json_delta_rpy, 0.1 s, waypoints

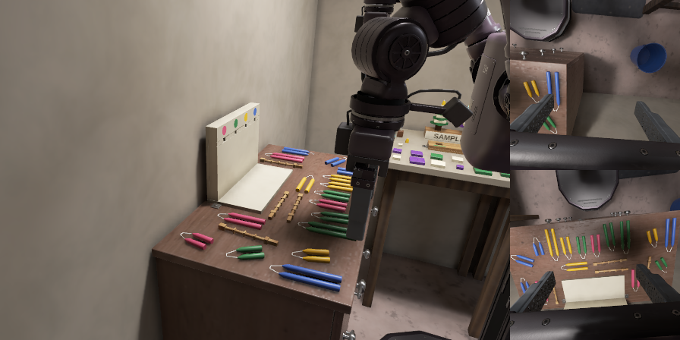R 376 29 389, 0 0 -100, 0 100 0, 110. L 321 489 259, 0 0 -100, 0 100 0, 110. Base. Camera 301 953 501, 33 -86 -40, -93 -37 3

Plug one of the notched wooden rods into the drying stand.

{"right": {"position": {"x": 54.9, "y": -41.4, "z": -48.4}, "rotation": {"roll": 0.1, "pitch": -0.1, "yaw": 0.0}, "grip": 0.62}, "left": {"position": {"x": 0.0, "y": -0.6, "z": 0.1}, "rotation": {"roll": 0.1, "pitch": -0.1, "yaw": 0.0}}, "base": {"forward": -0.1, "left": -0.6, "turn_left": 0.0}}
